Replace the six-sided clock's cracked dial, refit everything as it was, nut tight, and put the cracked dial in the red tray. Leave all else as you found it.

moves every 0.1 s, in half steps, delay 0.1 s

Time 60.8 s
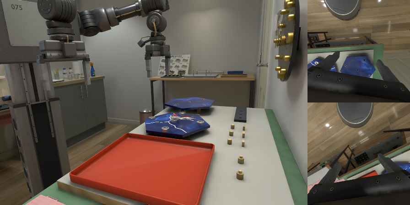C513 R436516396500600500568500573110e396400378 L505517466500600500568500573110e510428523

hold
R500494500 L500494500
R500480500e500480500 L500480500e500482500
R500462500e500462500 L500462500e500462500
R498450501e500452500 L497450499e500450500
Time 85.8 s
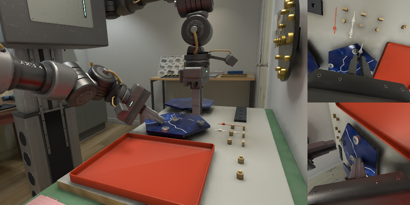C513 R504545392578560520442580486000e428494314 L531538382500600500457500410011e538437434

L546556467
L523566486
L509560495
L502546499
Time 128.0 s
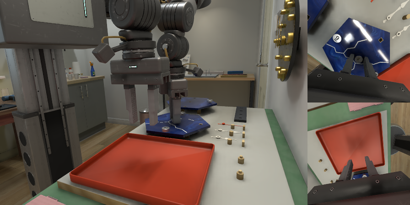C513 R492531349500600500410500543037e451437312 L514546395500600500505500400029e540443438

L500498500500630500500
L500500500500630500500e497488492
L498500501500630500500
L500500500500630500500e502502499
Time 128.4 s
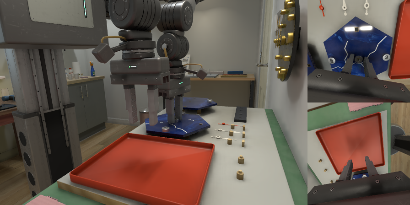C513 R492531349500600500410500543037e451437312 L514546395500600500425500434029e539438435

L500498500500630500500
L501500502500630500500e503504503
L500500500500630500500e503502501
L500500500500632500500e503502501
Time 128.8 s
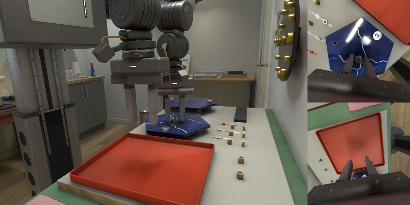C513 R492531349500600500410500543037e451437312 L514546395500600500401500517029e538437435

L500500500500632500500e502500499
L500500500500630500500e503502501
L500500500500630500500e503504501
L500498500500630500500
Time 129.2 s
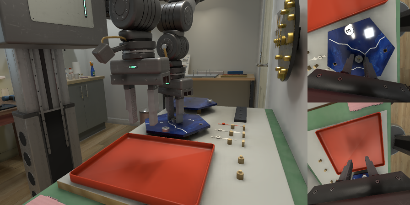C513 R492531349500600500410500543037e451437312 L514546395500600500452500588029e538438435

L500500500500624500471
L498500501501580502500
L500500500501534502500
L500500500500506500500
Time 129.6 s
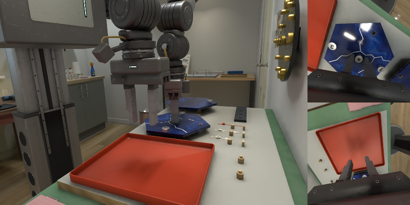C513 R492531349500600500410500543037e451437312 L514546395500600500519500598022e538436434

hold
hold
L500500500500492500500
L500500500500450500500
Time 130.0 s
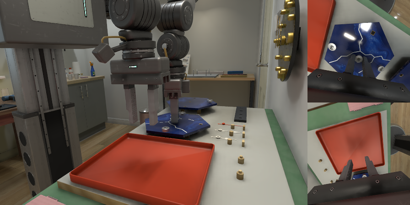C513 R492531349500600500410500543037e451437312 L514546395500600500519500598021e538436434

L500500500500404500500
L500500500500376500500
L500500500500370500500
L500500500500370500500e507526514
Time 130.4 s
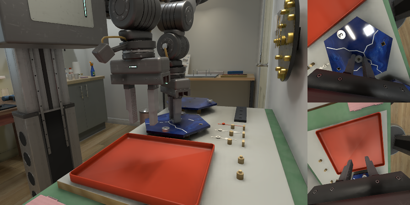C513 R492531349500600500410500543037e451437312 L514546395500600500456500590021e539439437

L500500500500370500500
L500500500500370500500
L500500500500368500500
L500500500500370500500e501522508
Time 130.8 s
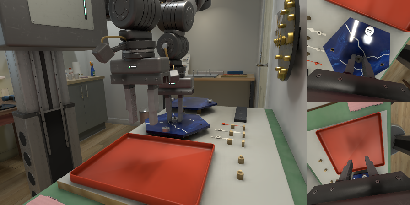C513 R492531349500600500410500543037e451438312 L514546395500600500402500522021e540445439

L500500500500368500500
L500500500500370500500
L500500500500368500500
L500500500501370502500e499514503
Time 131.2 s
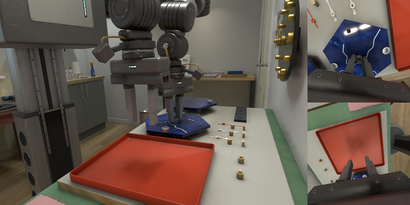C513 R492531349500600500410500543037e451437312 L514546395500600500422500437021e541450442

L500500500501368502500e499498498
L500500500500370500500
L500500500500368500500e499500498
L500500500500370500500e500500500
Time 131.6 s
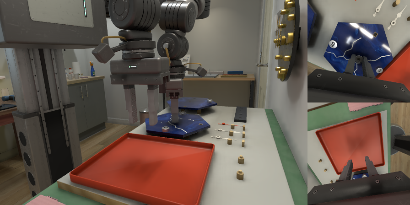C513 R492531349500600500410500543037e451437312 L514546395500600500501500400021e541451442

L500500500500370500500e500500500
L500500500500370500500e500500500
L500500500500370500500e501502502
L500500500500370500500e499498498
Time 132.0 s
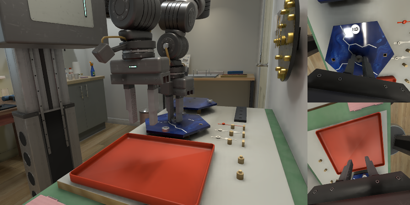C513 R492531349500600500410500543037e451437312 L514545395500600500579500438021e541451442

L500500500500368500500e500500500
L500500500500368500500
L500500500500378500510e501516508
L500500500500418500508
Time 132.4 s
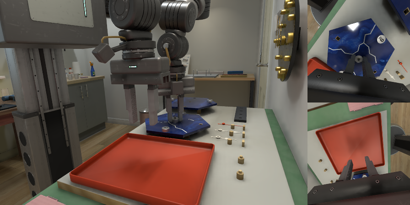C513 R492531349500600500410500543037e452437312 L514545395500600500597500523021e541452442

hold
hold
L498500501500500500500
hold
hold
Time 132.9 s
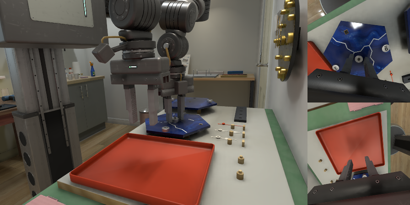C513 R492531349500600500410500543037e452437312 L514546395500600500588500547031e541453443

hold
L500500500
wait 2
L500500500500550500500
L500500500500600500500
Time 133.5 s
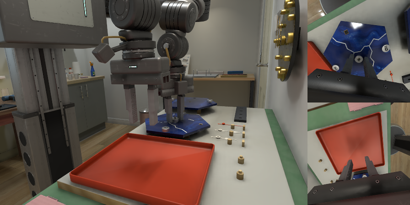C513 R492531349500600500410500543037e452437312 L514546395500600500589500545029e541453443

L500498500498628501500e501470491
L500498500498630501500
L500498500500630500500
L498500501500632500500
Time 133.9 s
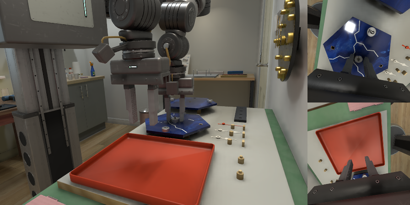C513 R492531349500600500410500543037e452437312 L514546395500600500593500463029e541449442

L500500500500632500500e495474485
L500500500500630500500
L500500500500632500500
L498500501500630500500
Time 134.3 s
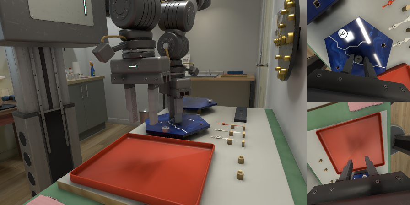C513 R492531349500600500410500543037e452437312 L514546395500600500528500404029e540444439

L500498500498630501500e495470487
L500500500498632501500
L500500500500630500500
L499498498500630500500e497492492
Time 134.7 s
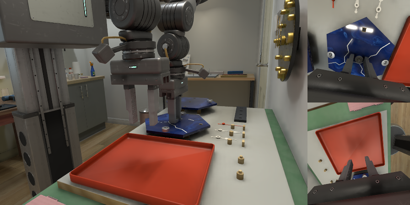C513 R492531349500600500410500543037e452437312 L514546395500600500442500419029e539439436

L500500500500630500500
L501500502498630501500e504502505
L500498500498630501500e503498503
L500500500500630500500e503508503
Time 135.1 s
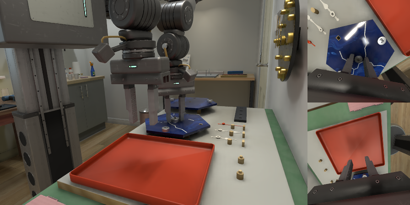C513 R492531349500600500410500543037e451437312 L514546395500600500400500494029e538437435

L500500500500632500500
L500500500500632500500e502500499
L500498500500630500500e499496498
L498500501500630500500e502502499
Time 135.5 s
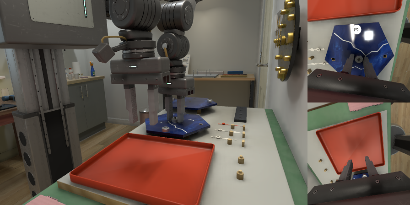C513 R492531349500600500410500543037e451437312 L514546394500600500434500575029e538437435

L500500500500630500500e502500499
L500500500500622500471
L500500500500580500500
hold
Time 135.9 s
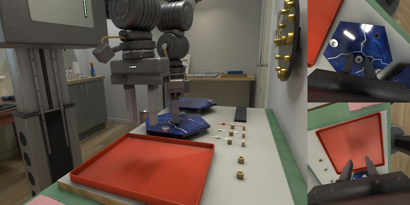C513 R492531349500600500410500543037e451437312 L514546395500600500513500599026e538437435

hold
L500500500500492500500
L500500500500450500500
L500500500500404500500
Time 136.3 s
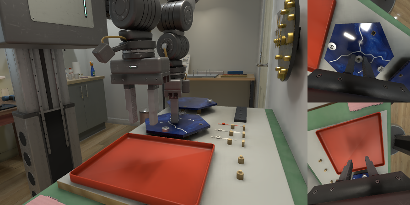C513 R492531349500600500410500543037e451437312 L514546395500600500515500599021e538436435

L500500500500376500500
L500500500500370500500
L500500500500368500500
L500500500500368500500e504524511
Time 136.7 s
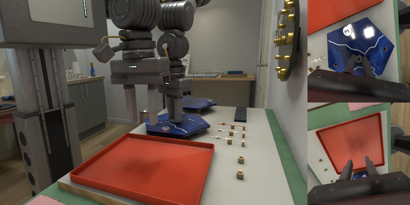C513 R492531349500600500410500543037e451437312 L514546395500600500437500578021e539441437

L500500500500370500500
L500500500500370500500
L500500500500370500500
L500500500500368500500
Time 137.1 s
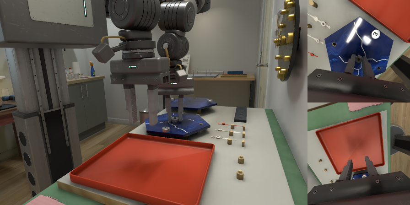C513 R492531349500600500410500543037e451437312 L514546395500600500400500500021e540446440

L500500500500368500500e500522506
L500500500500370500500
L500498500500368500500e500500500
L500498500500370500500
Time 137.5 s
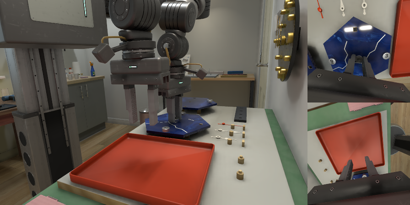C513 R492531349500600500410500543037e451437312 L514546395500600500438500421021e541451442

L500500500500370500500e499498496
L500500500500368500500e499498496
L500500500500368500500
L500500500500370500500e499498496
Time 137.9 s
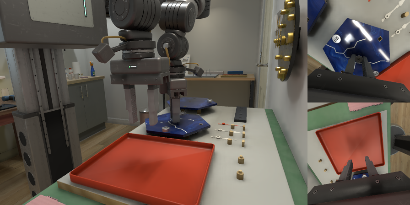C513 R492531349500600500410500543037e451437312 L514545395500600500523500403021e541451442

L500498500500368500500e499498496
L500498500500370500500e499500498
L500500500500370500500e499498498
L500500500501370502500
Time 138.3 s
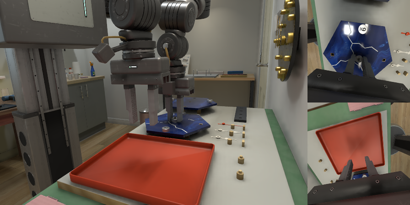C513 R492531349500600500410500543037e451437312 L514545395500600500591500458021e541451442

L500500500500370500500e499498498
L500500500500376500510e499496498
L500500500500418500508
hold
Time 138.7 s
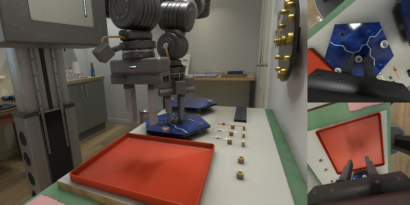C513 R492531349500600500410500543037e452437312 L514545395500600500591500540031e541451442

hold
L500498500500508500500
L498498501500550500500
L498500501500596500500e499482492
